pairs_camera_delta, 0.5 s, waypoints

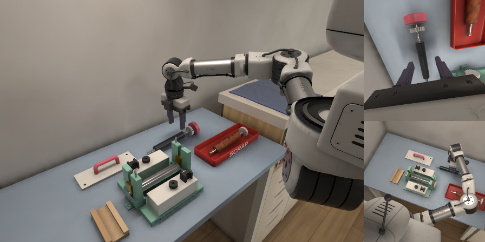R -20 9 891, 4 84 53, 71 35 -61, 54. Base. Camera 555, 0 -87 -50

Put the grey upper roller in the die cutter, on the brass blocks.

position x=+6 y=+18 z=+28 rotation rx=+0.9 ry=+3.7 rz=+2.0 | base forward=+0 left=+0 turn_left=+0.0
